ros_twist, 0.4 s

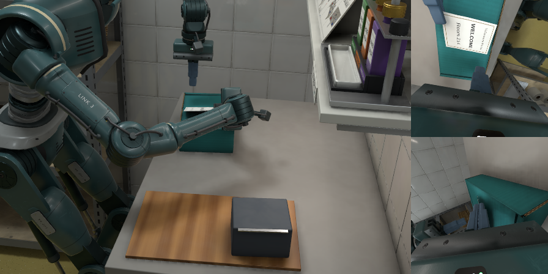R 472 80 902, -25 87 -43, 11 -42 -90, 0. L 369 157 947, 0 0 -100, -100 -6 0, 0. Base. Camera 586 -1295 1555, -11 87 -48, 99 13 2

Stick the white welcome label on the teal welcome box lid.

right_twist: {linear: {x: 0.010, y: 0.011, z: 0.000}, angular: {x: 0.00, y: 0.00, z: 0.00}}
right_gripper: {position: 0.000}
left_twist: {linear: {x: 0.005, y: -0.028, z: -0.035}, angular: {x: 0.00, y: 0.00, z: 0.00}}
left_gripper: {position: 0.000}
cmd_vel: {linear: {x: 0.000, y: 0.000}, angular: {z: 0.000}}
